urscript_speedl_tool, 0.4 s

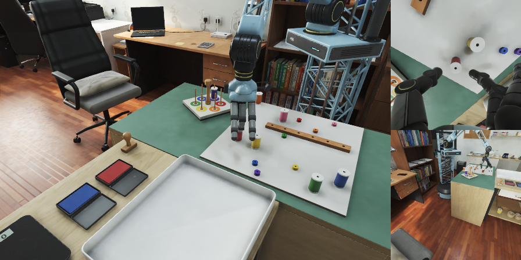R 160 512 822, 0 100 0, -4 0 -100, 62, tips 0 -44 176, 30 124 157, 0 41 178, -30 124 157. Base. Camera 1390, -1 56 83, 100 2 0

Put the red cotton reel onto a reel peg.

speedl(in_tool([0.000, 0.001, 0.039, 0.00, 0.00, 0.00]), a=5)
rq_move(175)
set_thumb([0.000, 0.021, 0.000])
set_index([0.000, 0.000, 0.000])
set_middle([0.000, -0.020, 0.000])
set_ring([0.000, 0.000, 0.000])
set_base([0.000, 0.000, 0.000])
